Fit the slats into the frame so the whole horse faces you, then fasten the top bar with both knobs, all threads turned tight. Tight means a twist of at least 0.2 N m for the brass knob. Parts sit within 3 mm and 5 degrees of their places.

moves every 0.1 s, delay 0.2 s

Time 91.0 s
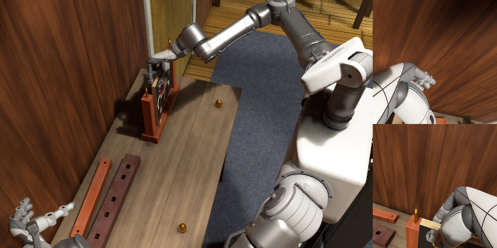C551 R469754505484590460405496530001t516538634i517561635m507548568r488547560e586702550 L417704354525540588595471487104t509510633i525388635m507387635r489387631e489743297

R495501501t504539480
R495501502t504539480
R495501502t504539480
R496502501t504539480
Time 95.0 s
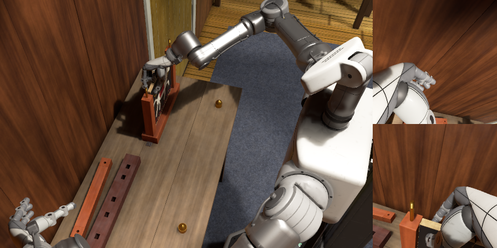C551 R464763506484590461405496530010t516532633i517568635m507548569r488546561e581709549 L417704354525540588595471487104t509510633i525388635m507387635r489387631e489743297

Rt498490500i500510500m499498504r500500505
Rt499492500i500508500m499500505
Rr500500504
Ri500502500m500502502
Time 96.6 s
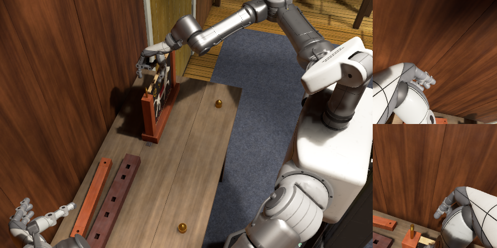C551 R464743506483590461405495530036t513514634i516587635m507547580r489544572e582697549 L417704354525540588595471487104t509510633i525388635m507387635r489387631e489743297

R479517467498498501500
R478529465498498501500
R478533465
R478534464498499501500
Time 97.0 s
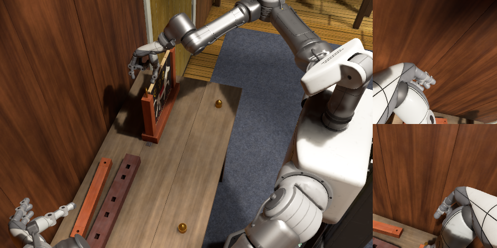C551 R458740496484590459404496529036t513514634i516587635m507547580r489544572e573697547 L417704354525540588595471487104t509510633i525388635m507387635r489387631e489744297

R478533463498499501500
R478533464498499501500e469527479
R478533464498499501500
R478533464498498501500
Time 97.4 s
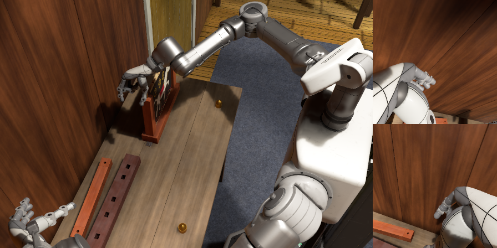C551 R448754481484589456404496527036t513514634i516587635m507547580r489544572e559710540 L417704354525540588595471487104t509510633i525388635m507387635r489387631e489744297

R478534465
R478533465499499501500
R478533464498499501500e474525468
R478532465498499501500e475523466
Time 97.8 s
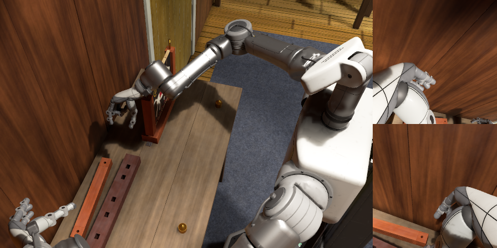C551 R438767465485588454403497524036t513514634i516587635m507547580r489544572e547722529 L417704354525540588595471487104t509510633i525388635m507387635r489387631e489743297

R477532465498499501500e476522464
R478533465498499501500e477522461
R478533465e478520459
R478532465499499502500e479518456
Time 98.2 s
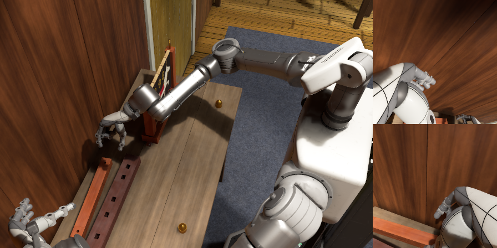C551 R428781450487586451403497522036t513514634i516587635m507547580r489544572e537732515 L417704354525540588595471487104t509510633i525388635m507387635r489387631e489743297

R478533466498499502500
R478532467498499501500
R479531468
R484526475499500501500
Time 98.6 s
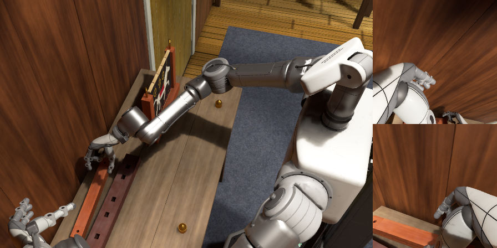C551 R418795434487585449402497520036t513514634i516587635m507547580r489544572e528740497 L417704354525540588595471487104t509510633i525388635m507387635r489387631e489743297

R491523485
R496515496
R500507500
hold
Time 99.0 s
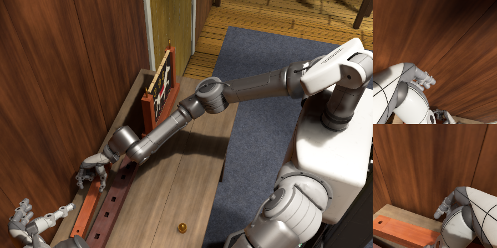C551 R411806423488584447402498519036t513514634i516587635m507547580r489544572e523744479 L417704354525540588595471487104t509510633i525388635m507387635r489387631e489743297

R501500501500500501500
hold
hold
R503507500
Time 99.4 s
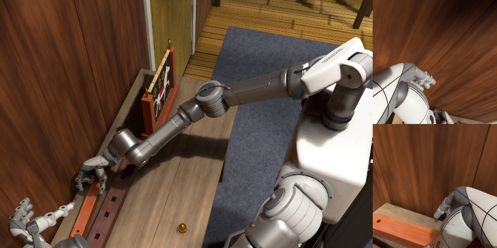C551 R411808423487584447402497519036t513514634i516587635m507547580r489544572e523745477 L417704354525540588595471487104t509510633i525388635m507387635r489387631e489743297

R503515501
R503519501
R502519500
R502518500
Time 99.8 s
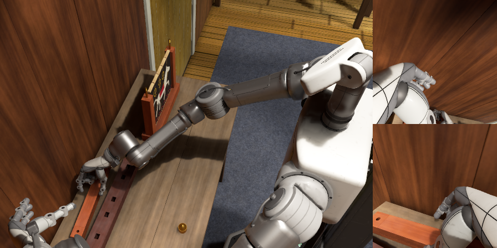C551 R411811423487584447402497519036t513514634i516587635m507547580r489544572e523746475 L417704354525540588595471487104t509510633i525388635m507387635r489387631e489744297

R502515500
R502509501
hold
Rt500502500i500496500
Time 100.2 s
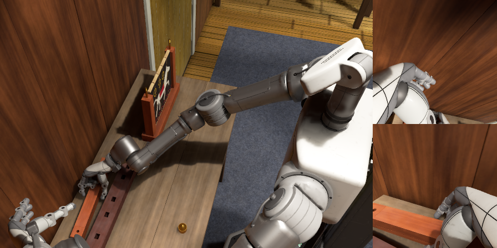C551 R411818423486584447402496519036t513514634i516587635m507547580r489543571e523748469 L417704354525540588595471487104t509510633i525388635m507387635r489387631e489743297

Rt500503500i500495500
Ri500495500
Rt500503500i500495500
Ri500495500
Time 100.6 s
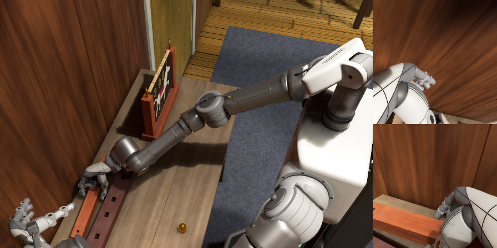C551 R411818423486584448402496519033t513515634i516584635m507547580r489543571e523748468 L417704354525540588595472487104t509510633i525388635m507387635r489387631e489743297

Rt500503500i500495500
Rt501504500i500495500
Rt501504500i500495500
Rt501505500i500495500
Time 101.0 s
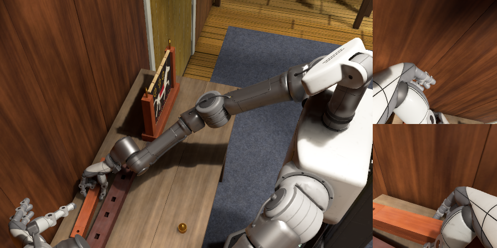C551 R411818423486584448402495519028t513518634i516578635m507547580r489543570e523748468 L417704354525540588595472487104t509510633i525388635m507387635r489387631e489743297

Rt500501500i500497500
Rt501515497i502485496m500500499r500500499
Rt503531491i505470489m500500496r500501497
Rt505543483i507459480r500500497
Rt505543483i506461481m500500497r500500497
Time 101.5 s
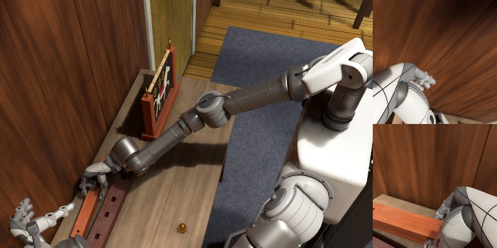C551 R411818423486584448402495519021t514522634i517573635m507547579r489543570e523748468 L417704354525540588595472487104t509510633i525388635m507387635r489387631e489743297

Rt505544483i505460481m500500497r501500497
Rt505543483m500500497
Rt505543483m500500497r500501497
Rt505543483m500500497
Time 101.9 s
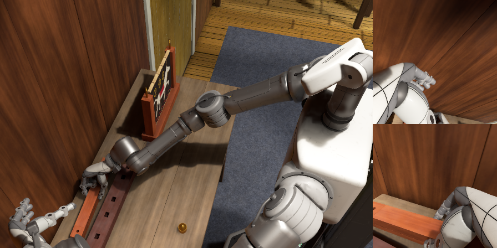C551 R411819423487584448402496519020t514523634i517572635m507547574r489545567e523748468 L417704354525540588595472487104t509510633i525388635m507387635r489387631e489743297

Rt505543483m500500497r500501497
R503499500t505543483m500500497r500501497
R503491500t505543483m500501497
R503479502t505543483r500501497e499491521
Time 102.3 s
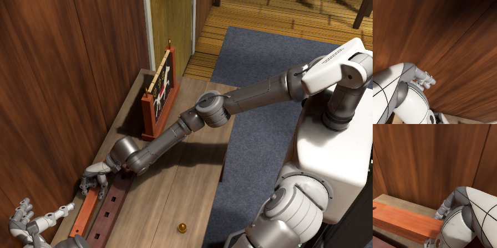C551 R411818423487584448402496519020t514523634i517572635m507547570r489546564e523748468 L417704354525540588595471487104t509510633i525388635m507387635r489387631e489743297

R504467506t504539486i505463484r500500498e499486531
R508461514t504535488i505467486r500500498e502485539
R513461524500500500500t504539485i505463483e506484546
R515461533t505543483i506460481e509481550
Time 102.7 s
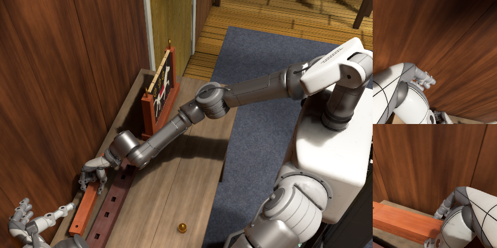C551 R411809425486584448402496520020t514523634i518572635m507548568r489547561e523746476 L417704354525540588595471486104t509510633i525388635m507387635r489387631e489743297

R516460536499500500500t505543483i508460481e510477549
R516459536499500500500t505543483e511474546
R517458536t505543483e511471542
R517459536500500499500t505543483e512469539
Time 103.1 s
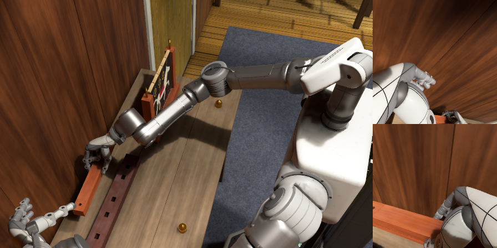C551 R417793438485584448402496521020t514524634i516572635m507548568r489547560e528740497 L417704354525540588595471486104t509510633i525388635m507387635r489387631e489744297

R516458536500501500500t505543483e512467536
R516459537t505543483
R516459537t505543483
R517459537500500499500t505543483
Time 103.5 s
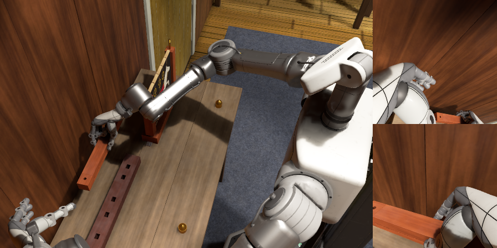C551 R423776453484584448403495522020t514524634i516572635m507548568r489547560e534729514 L417704354525540588595471486104t509510633i525388635m507387635r489387631e489744297

R518459537t505543483
R519461538t505543483e520463526
R521464539500501500500t505543483e523465525
R523467541t505543483
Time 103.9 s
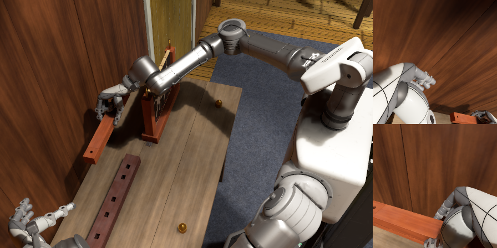C551 R429759468484584448403496523020t514524634i516572635m507548568r489547560e542717527 L417704354525540588595471486104t509510633i525388635m507387635r489387631e489743297

R526470543t505543483
R529475544500500499500t505543483
R531479544t505543483
R532483544500501500500t505543483
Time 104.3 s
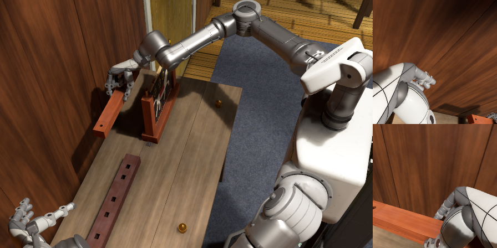C551 R439746486483584449403496524020t514524634i516572635m507548568r489547560e554705538 L417704354525540588595471486104t509510633i525388635m507387635r489387631e489744297

R533485545500501500500t504543483e536478515
R534487545t504543483
R534486544t504543483
R533487543500501500500t504543483
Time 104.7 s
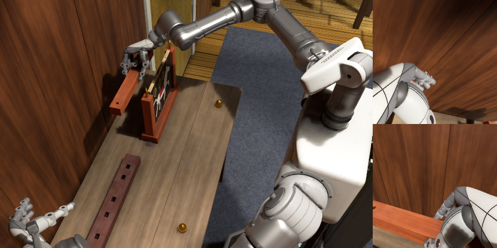C551 R452739504483584449403496525020t514524634i516572635m507548568r489547560e570696546 L417704354525540588595471487104t509510633i525388635m507387635r489387631e489744297

R532488542t504543483
R528490537t504543483
R523493529500500499500t504543483
R516499520t504543483
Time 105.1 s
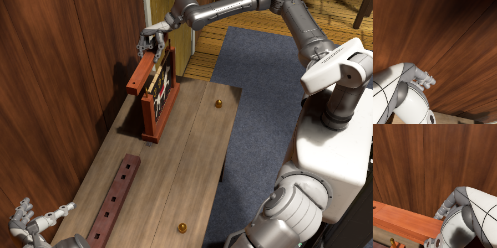C551 R465734522482584449404495526020t514524634i516572635m507548568r489547560e586691550 L417703354525540588595471487104t509510633i525388635m507387635r489387631e489744297

R510503512t504543483
R506505506t504543483e501498500
R504506504t504543483
R503507503t504543483
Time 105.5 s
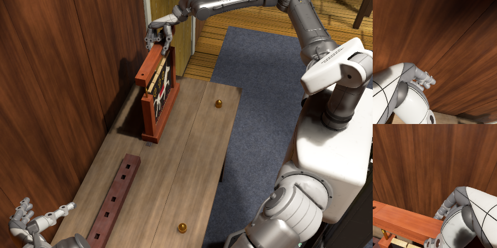C551 R470734530483584449404496526020t514524634i516572635m507548568r489547560e593689551 L417704354525540588595471487104t509510633i525388635m507387635r489387631e489744297

R503508501t504543483
R502508500t504543483
R502508500t504543483
R501506500t504543483
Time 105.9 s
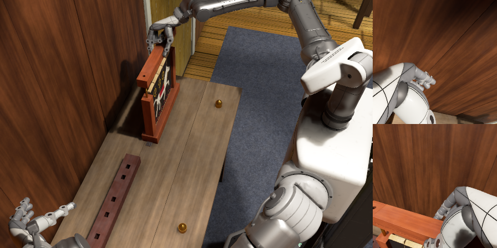C551 R471737531483584449404496526020t514524634i516572635m507548568r489547560e593689551 L417704354525540588595471487104t509510633i525388635m507387635r489387631e489744297

Rt503543483
Rt503543483
Rt503543483
Rt503543483
Rt503543483
Rt503543483
R502499499t503543483
Rt503543483
Rt503543483
Rt503543483
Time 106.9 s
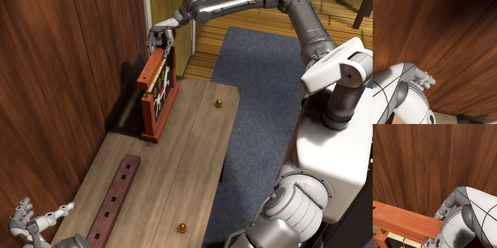C551 R471739531483584449404496526020t514524634i516572635m507548568r489547560e593690551 L417704354525540588595471487104t509510633i525388635m507387635r489387631e489744297

Rt503543483
Rt503543483
R501502499t503543483
R501504499501499500500t503543483
R501505499t503543483
R501505500500499500500t502543483
R501506500500499500500t502543483
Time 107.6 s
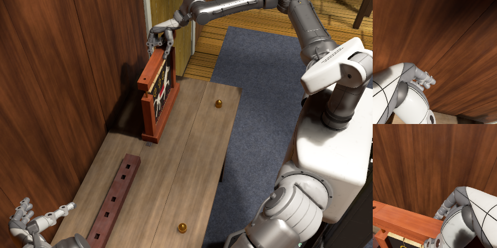C551 R471740531483585450403496525020t514524634i516572635m507548568r489547560e593691551 L417704354525540588595471487104t509510633i525388635m507387635r489387631e489744297

R501506499t502543483
R501506499t502543483
R501505499t502543483
R502505499t502543483
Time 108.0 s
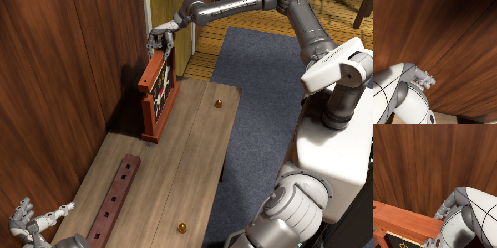C551 R471743531484585449403496525020t514524634i516572635m507548568r489547560e593692551 L417704354525540588595471487104t509510633i525388635m507387635r489387631e489744297

R502505499t502543483
R501505500t502543483
R501505500t502543483
R501506500t502543483
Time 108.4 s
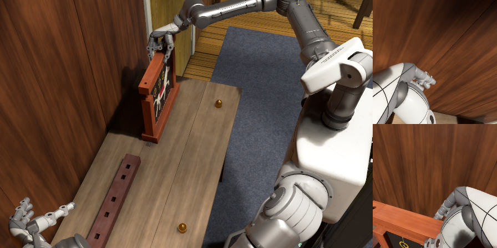C551 R471745531484585449403496525020t514524634i516572635m507548568r489547560e592693551 L417704354525540588595471487104t509510633i525388635m507387635r489387631e489744297

R502506499t502543483
R502505499t502543483
R502505500t502543483
R501505500t502543483
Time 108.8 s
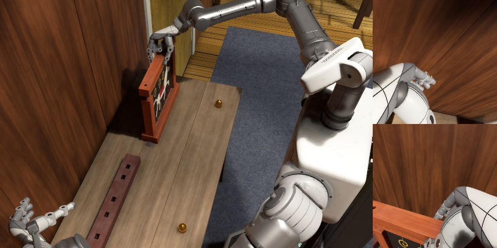C551 R471748531484585449403496524020t514524634i516572635m507548568r489547560e592694551 L417704354525540588595471487104t509510633i525388635m507387635r489387631e489744297

R501505500t502543483
R501505499t502543483
R501506499t501543483
R501506499t501543483
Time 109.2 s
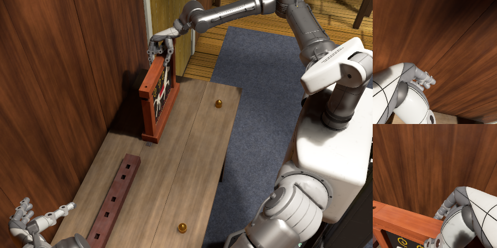C551 R471750531484585449403496525020t514524634i516572635m507548568r489547560e592695551 L417704354525540588595471487104t509510633i525388635m507387635r489387631e489744297

R502505500t501543483
R502505500t501543483
R501505499t501543483
R501506499t501543483
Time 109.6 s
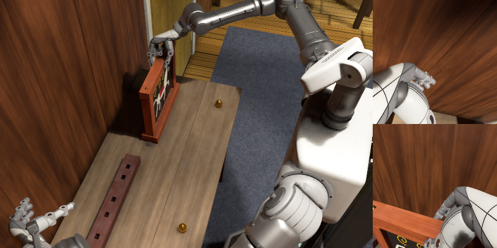C551 R471752531484585449403496525020t514524634i516572635m507548568r489547560e592697551 L417704354525540588595471487104t509510633i525388635m507387635r489387631e489744297

Rt501543483
Rt501543483
Rt501543483
Rt501543483
R501502500t500539486i507463483
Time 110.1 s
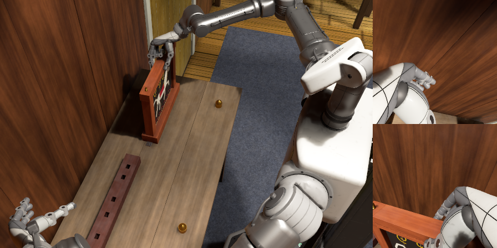C551 R471754531484585450403496525020t514523634i516572635m507548568r489547560e592698551 L417703354525540588595471487104t509510633i525388635m507387635r489387631e489744297

R501501500t499519496i503482495
Rt500499500i499500500
Ri500501500
R501501499
Rt500501500i500501500
Rt500499500i500501500
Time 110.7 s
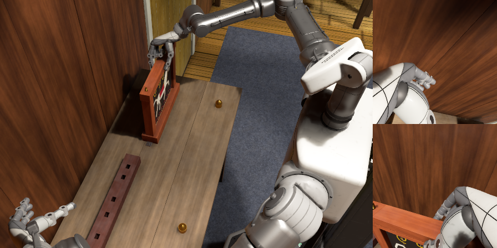C551 R471754531484585450403496525024t514521634i516574635m507548568r489547560e592698551 L417704354525540588595471487104t509510633i525388635m507387635r489387631e489744297

Rt499496499i500505500m500500502r500499502
Rt499494499i500509500m500499506r501496504
Ri500509500m500500506r501496507
Rt500499500i500505500m500500507r501498509
Rm500500506r500500508
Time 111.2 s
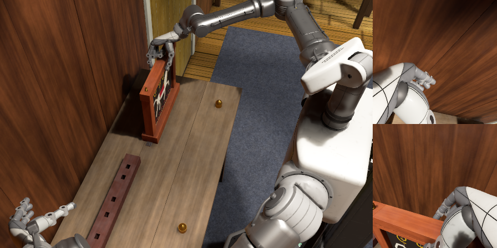C551 R471754531484585450403496525032t513516633i516582635m507548572r489544563e592698551 L417704354525540588595471487104t509510633i525388635m507387635r489387631e489744297

Rm500499505r500500507
Rr500501507
hold
hold
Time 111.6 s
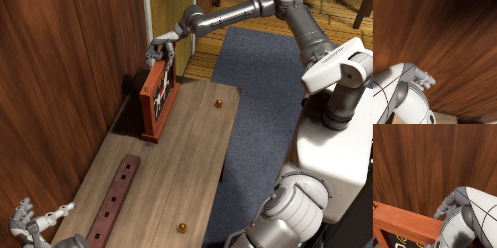C551 R471754531484585450403496525033t513516634i516585635m507547579r490543573e592698551 L417703354525540588595471487104t509510633i525388635m507387635r489387631e489744297

R501501500r499501501
R501494500
R501484499r499501500e499488499
R503479492501496502500r500500497e500488500
R507480482502491504500r501499496
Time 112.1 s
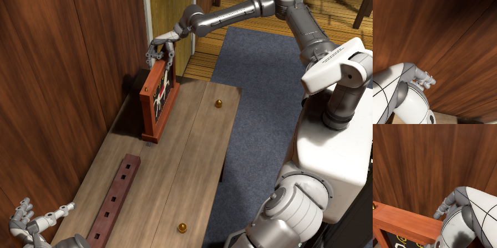C551 R471753531484585450403496525033t513516634i516585635m507547580r489544576e592697551 L417704354525540588595471487104t509510633i525388635m507387635r489387631e489744297

R510489474503487507500r501499496
R512502468503485508500
R511507466503484509500r500500499
R511508465503483509500
